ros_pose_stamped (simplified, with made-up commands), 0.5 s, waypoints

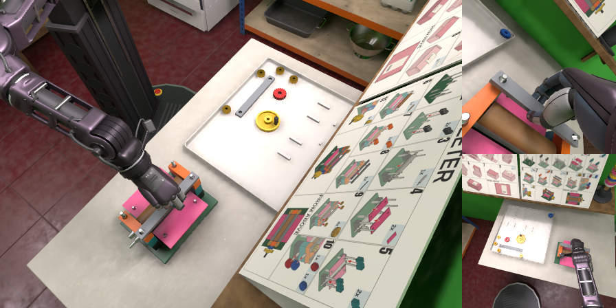R 391 -589 133, 2 -1 -100, 90 -44 2, 17, tips 12 25 104, 19 54 105, 5 54 105, -8 35 47, -18 35 42. Base. Camera 602 -804 802, -14 46 -88, 98 21 -4
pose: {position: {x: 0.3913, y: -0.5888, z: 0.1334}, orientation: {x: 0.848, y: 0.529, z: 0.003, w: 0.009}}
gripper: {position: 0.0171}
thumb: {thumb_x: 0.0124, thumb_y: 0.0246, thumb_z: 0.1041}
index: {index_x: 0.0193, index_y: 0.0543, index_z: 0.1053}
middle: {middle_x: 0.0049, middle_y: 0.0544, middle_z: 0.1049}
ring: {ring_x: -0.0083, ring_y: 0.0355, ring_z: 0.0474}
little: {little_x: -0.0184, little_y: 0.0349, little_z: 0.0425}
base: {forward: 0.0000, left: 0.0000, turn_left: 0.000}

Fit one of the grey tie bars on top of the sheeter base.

pose: {position: {x: 0.3912, y: -0.5882, z: 0.1279}, orientation: {x: 0.849, y: 0.529, z: 0.003, w: 0.009}}
gripper: {position: 0.0026}
thumb: {thumb_x: 0.0134, thumb_y: 0.0396, thumb_z: 0.1001}
index: {index_x: 0.0191, index_y: 0.0456, index_z: 0.1023}
middle: {middle_x: 0.0047, middle_y: 0.0465, middle_z: 0.1019}
ring: {ring_x: -0.0083, ring_y: 0.0365, ring_z: 0.0463}
little: {little_x: -0.0181, little_y: 0.0349, little_z: 0.0424}
base: {forward: 0.0000, left: -0.0002, turn_left: 0.000}
